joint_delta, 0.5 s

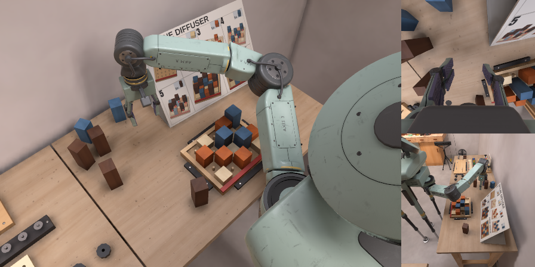R joints 42 109 -76 93 -69 102 -110, 720 76 1006, -1 0 -100, -24 -97 0, 62. Torso joints 619. Base. Camera 134 318 1749, 46 -36 -81, -62 -79 0

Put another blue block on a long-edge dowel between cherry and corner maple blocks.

R323488422195425512349500
